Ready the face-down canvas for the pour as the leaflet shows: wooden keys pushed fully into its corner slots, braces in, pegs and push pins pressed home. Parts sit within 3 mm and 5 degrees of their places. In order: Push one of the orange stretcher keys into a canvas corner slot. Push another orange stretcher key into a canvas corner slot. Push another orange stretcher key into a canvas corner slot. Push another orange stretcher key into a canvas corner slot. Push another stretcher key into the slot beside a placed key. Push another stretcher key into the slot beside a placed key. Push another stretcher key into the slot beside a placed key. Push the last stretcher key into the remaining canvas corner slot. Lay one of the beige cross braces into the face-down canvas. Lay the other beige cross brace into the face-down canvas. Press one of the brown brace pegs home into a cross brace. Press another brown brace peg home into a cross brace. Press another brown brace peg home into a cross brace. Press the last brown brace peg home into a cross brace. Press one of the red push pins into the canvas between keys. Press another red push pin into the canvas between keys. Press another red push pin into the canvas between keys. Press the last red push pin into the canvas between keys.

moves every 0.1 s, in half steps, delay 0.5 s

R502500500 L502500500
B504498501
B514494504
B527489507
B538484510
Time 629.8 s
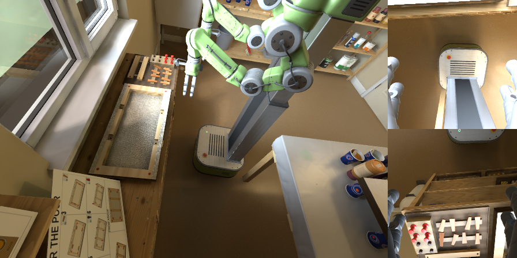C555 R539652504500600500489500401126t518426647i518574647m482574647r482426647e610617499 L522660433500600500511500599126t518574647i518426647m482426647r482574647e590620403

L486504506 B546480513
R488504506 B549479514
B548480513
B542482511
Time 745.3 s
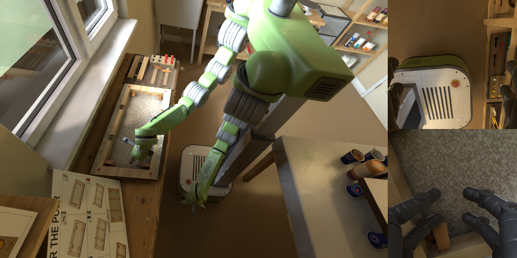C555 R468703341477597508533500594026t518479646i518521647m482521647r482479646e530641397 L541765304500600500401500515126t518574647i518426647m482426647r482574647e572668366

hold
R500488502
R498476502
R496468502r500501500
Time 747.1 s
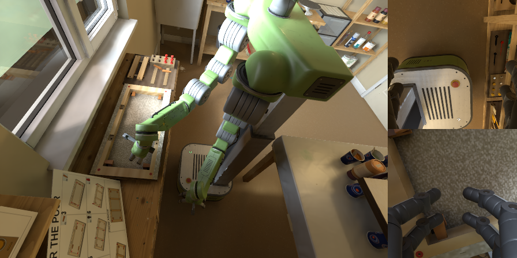C555 R468697346477597509533499594026t518479646i518521647m482521647r482480646e530638407 L541766310500600501401500515126t518574647i518426647m482426647r482574647e573668376

hold
hold
hold
hold
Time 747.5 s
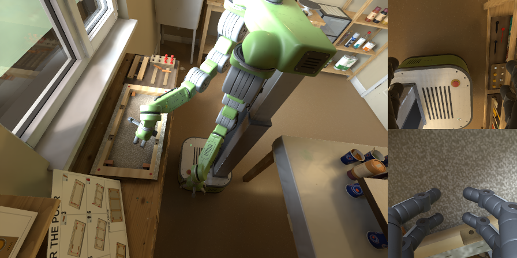C555 R469696364477597507533501594026t518479646i518521647m482521647r482480646e531638418 L542764327500600499401500515126t518574647i518426647m482426647r482574647e573668387

hold
hold
hold
hold
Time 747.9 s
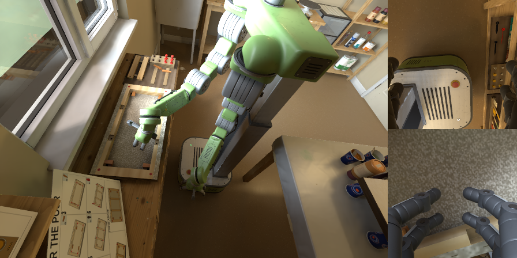C555 R469697360477597508533499594026t518479646i518521647m482521647r482480646e531638417 L542766324500600500401500515126t518574647i518426647m482426647r482574647e573668387

hold
Re500516500 Le500498500
Re498528498 Le500496500
Re498530498 Le500496498
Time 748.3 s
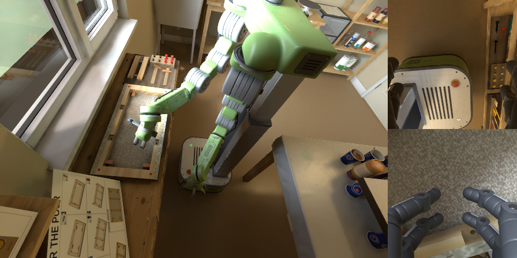C555 R469697362477597508533500594026t518479646i518521647m482521647r482480646e531638417 L542765325500600500401500515126t518574647i518426647m482426647r482574647e573668387

Re498526496 Le500496498
Rm500501500r500499500e498524498 Le500496498
R500498508
R501498520
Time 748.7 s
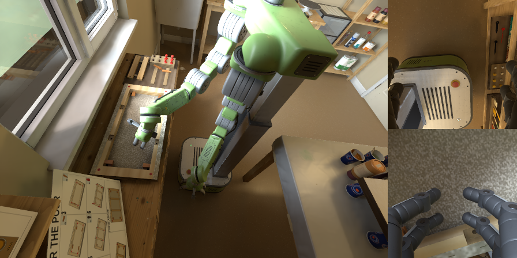C555 R469697362477597508533500594026t518479646i518521647m482521647r482480646e531641417 L542765325500600500401500515126t518574647i518426647m482426647r482574647e573668387

R499498548500498502500r500499500e502502510 Le502508504
R498496578500496502500e518534551 Le502506504
R497496598500494502500
R497496606502494502500
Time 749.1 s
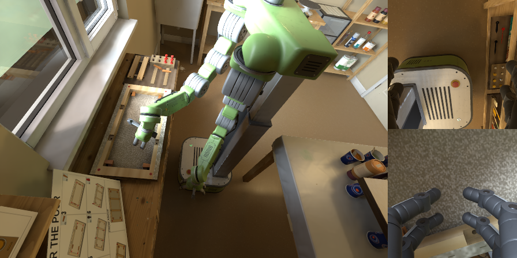C555 R469697361477597508533500594026t518479646i518521647m482521647r482480646e530646417 L542765325500600500401500515126t518574647i518426647m482426647r482574647e572667386

R497496608502494502500
R499498608502496504500
R499498608502496504500
R499496608502494502500
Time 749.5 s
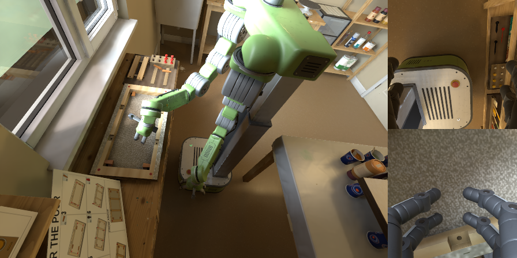C555 R468696374476597507531501595026t518479646i518521647m482522647r482479647e534652428 L542765325500600500401500515126t518574647i518426647m482426647r482574647e573668387

R499496608504494502500
R501498608504494502500
R501498608502496502500
R501498608502496504500
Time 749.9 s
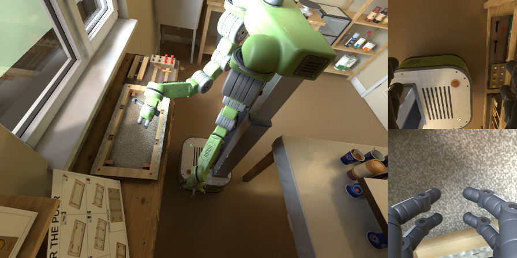C555 R467696400473596506527501596026t518479646i518521647m482522647r482478647e542658443 L542765325500600500401500515126t518574647i518426647m482426647r482574647e573668387

R503498608502494504500
R505496608502494502500
R505496608504496502500
R505498608504496504500
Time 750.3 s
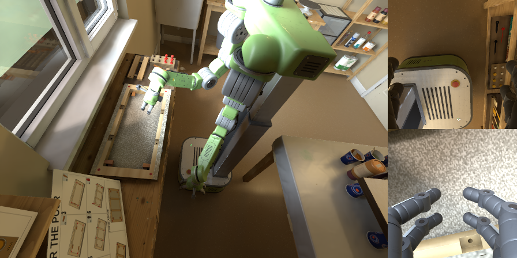C555 R467695424472596505522501597026t518479646i518521647m482522647r482478647e550660453 L542765325500600500401500515126t518574647i518426647m482426647r482574647e573668387

R507498608502496504500
R507496608502494502500
R507496608502494502500
R509498606502496502500
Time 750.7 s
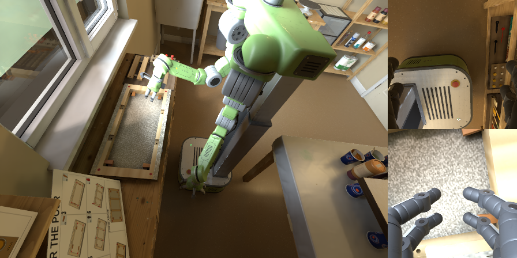C555 R468694448469595505518501598026t518479646i518521647m482522647r482478647e558661459 L542765325500600500401500515126t518574647i518426647m482426647r482574647e573668387

R509498606502496504500
R509496606502496504500
R511496606502496502500
R513496606502494502500
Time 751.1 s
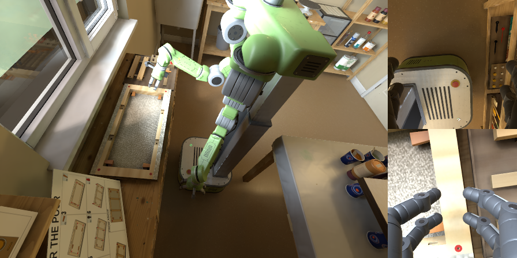C555 R469694468467594504514501599026t518479646i518521647m482522647r482478647e562661461 L542765325500600500401500515126t518574647i518426647m482426647r482574647e573668387

R513496602502494502500
R511496596502496502500
R510496574502498502500
R507498544
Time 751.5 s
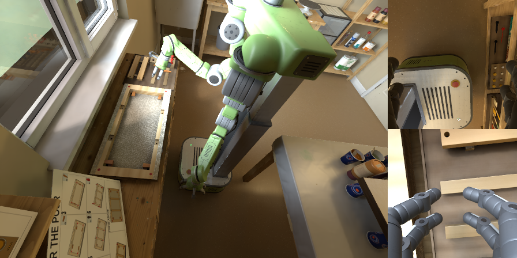C555 R471693495465593502510501600026t518479646i518521647m482522647r482478647e559660463 L542765325500600500401500515126t518574647i518426647m482426647r482574647e573668387

R505498518
R502498504502500500500
hold
hold
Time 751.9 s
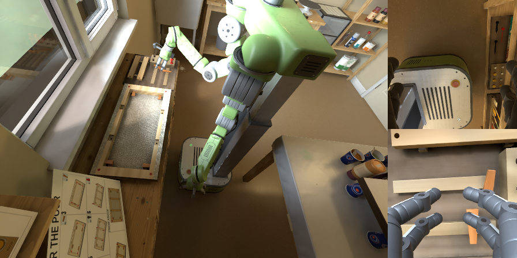C555 R473693514463593501506501600026t518479646i518521647m482522647r482478647e554659469 L542765325500600500401500515126t518574647i518426647m482426647r482574647e573668387

hold
hold
R500500498
R500500496
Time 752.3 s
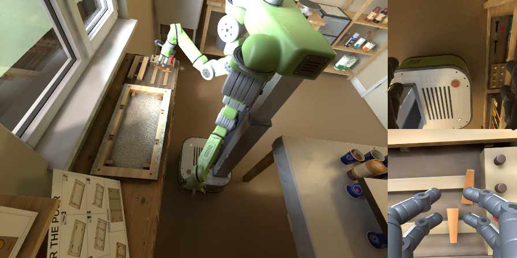C555 R474693518463593502506500600026t518479646i518521647m482522647r482478647e553659470 L542765325500600500401500515126t518574647i518426647m482426647r482574647e573668387

hold
R502498498
hold
hold
R502506500
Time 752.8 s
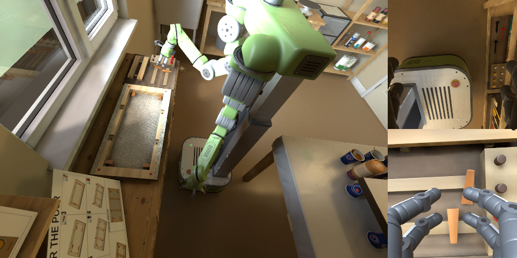C555 R474693517463593502506500600026t518479646i518521647m482522647r482478647e553659470 L542765325500600500401500515126t518574647i518426647m482426647r482574647e573668387

R502516500
R502532500500498502500
R502552500
R502550500
R502532500
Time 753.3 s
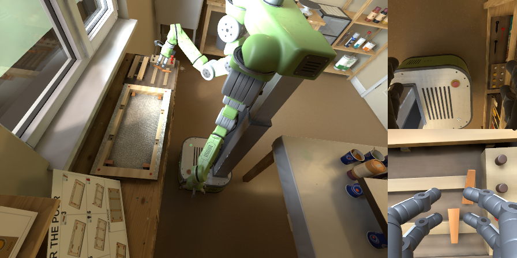C555 R474694517463593502506500600026t518479646i518521647m482522647r482478647e554659470 L542765325500600500401500515126t518574647i518426647m482426647r482574647e573668387

R502514500
hold
hold
Ri500498500m500499500r500501500
